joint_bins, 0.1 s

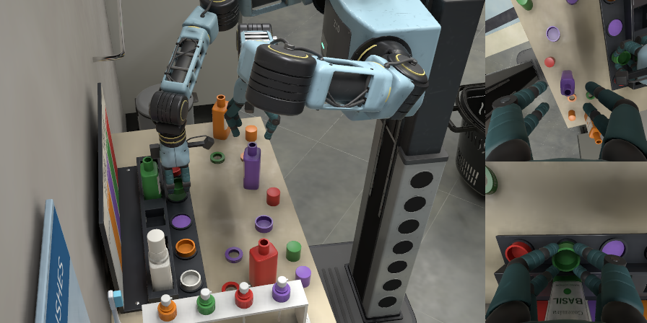R joints 84 -2 -110 65 93 -70 -26, 479 51 850, -1 -1 -100, -5 100 -1, 19, tips 19 -18 130, 19 18 130, -19 18 130, -19 -18 131. L joints 116 28 -110 131 -76 70 81, 300 54 1000, 0 0 -100, 96 -26 0, 54, tips 19 35 130, 19 -35 131, -19 -35 131, -19 35 131. Torso joints 724. Base. Camera 460 1059 1789, -10 -75 -66, -99 13 0

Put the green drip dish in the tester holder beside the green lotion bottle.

127 127 128 126 127 128 127 11 128 128 128 128 128 128 128 128 128 128 128 128 128 128 128 128 128 128 128 124 128 128 128 128 128 128 128 128 128 128 128 128 128 128 128 128
